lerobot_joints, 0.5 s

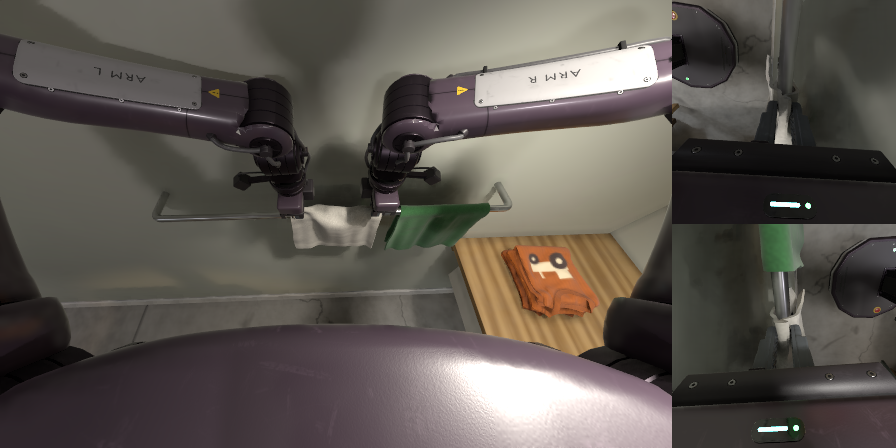R joints 117 29 -116 114 -68 7 81, 452 -98 782, 15 0 -99, -99 -4 -15, 15. L joints 118 28 -118 116 -66 8 87, 445 91 781, 15 0 -99, 99 3 15, 15. Torso joints 939. Base. Head 0 58. Camera 124 0 1236, 53 0 -85, 0 -100 0
{"right_j1.pos": 116.7, "right_j2.pos": 29.1, "right_j3.pos": -116.2, "right_j4.pos": 114.5, "right_j5.pos": -67.9, "right_j6.pos": 7.0, "right_j7.pos": 81.1, "right_grip.pos": 14, "left_j1.pos": 118.2, "left_j2.pos": 27.7, "left_j3.pos": -117.5, "left_j4.pos": 115.7, "left_j5.pos": -66.3, "left_j6.pos": 7.6, "left_j7.pos": 87.4, "left_grip.pos": 14, "t1.pos": 939.4, "forward.pos": 0.0, "left.pos": 0.0, "turn_left.pos": 0.0, "pan.pos": 0.0, "tilt.pos": 58.0}

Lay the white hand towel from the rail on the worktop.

{"right_j1.pos": 117.3, "right_j2.pos": 29.5, "right_j3.pos": -115.7, "right_j4.pos": 115.2, "right_j5.pos": -68.4, "right_j6.pos": 7.1, "right_j7.pos": 81.6, "right_grip.pos": 10, "left_j1.pos": 118.9, "left_j2.pos": 28.0, "left_j3.pos": -116.9, "left_j4.pos": 116.3, "left_j5.pos": -66.9, "left_j6.pos": 8.1, "left_j7.pos": 87.7, "left_grip.pos": 10, "t1.pos": 939.3, "forward.pos": 0.0, "left.pos": 0.0, "turn_left.pos": 0.0, "pan.pos": 0.0, "tilt.pos": 58.0}
